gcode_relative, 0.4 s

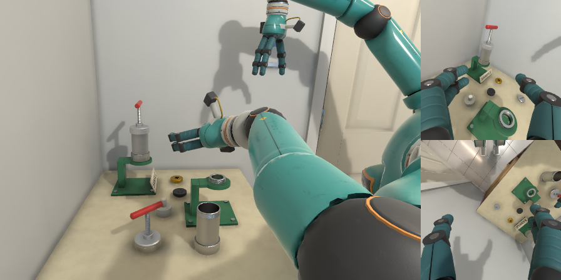R 478 -10 392, 0 0 -100, 0 100 0, 126, tips 0 -75 146, 12 74 147, -12 74 147. L 523 281 240, 94 -24 -25, -18 -96 22, 81, tips 0 52 146, 12 -46 146, -12 -46 146. Base. Camera 104 734 400, 60 -75 -27, -78 -63 4

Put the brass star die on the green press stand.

T2 G91 G1 X19.7 Y-17.3 Z-19.0 A1.9 B2.0 C4.4 S74.8
T2 M100 (thumb) 0.0 -2.8 -0.9
T2 M100 (index) 0.0 1.1 -0.3
T2 M100 (middle) 0.0 1.1 -0.3
